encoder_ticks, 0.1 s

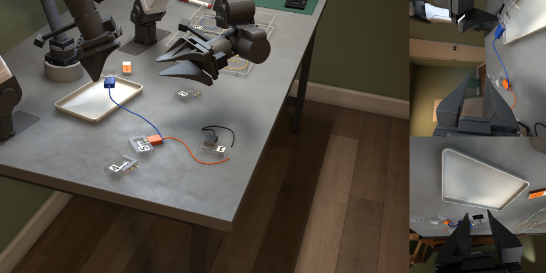R joints 68 -17 126 51 104 35, 165 -82 88, 34 20 -92, -51 86 0, 39. L joints 31 43 68 60 15 8, 337 -64 147, -47 -85 -25, 15 21 -97, 34. Camera 948 -1091 746, -36 75 -55, 88 47 5
2826,1860,3486,2632,3234,2451,39,2405,2542,2818,2731,2217,2136,34

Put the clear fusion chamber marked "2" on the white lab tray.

2899,1908,3476,2657,3265,2602,29,2405,2542,2818,2731,2217,2136,34
